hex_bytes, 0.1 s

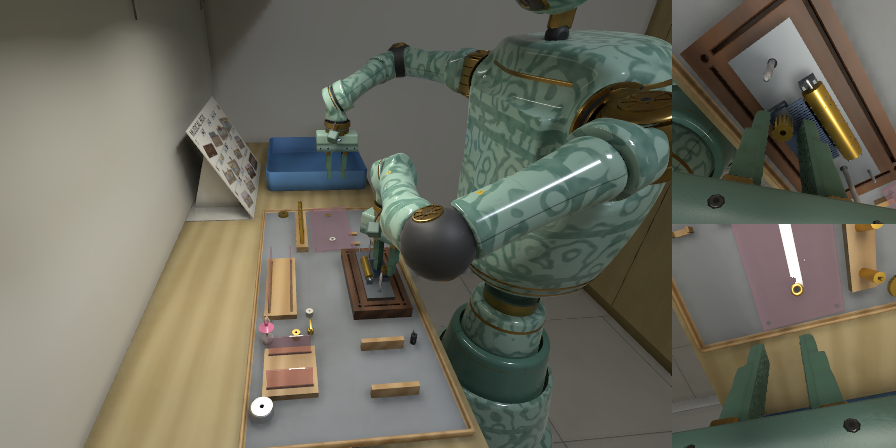R 11 431 1046, 0 100 0, -100 0 -10, 27. L 119 500 700, 0 100 -1, -76 1 65, 24. Base. Camera 570, 1 49 87, 100 -3 0

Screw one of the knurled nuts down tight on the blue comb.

800800800800800800C1F8058037FB8087F9549C83800800800
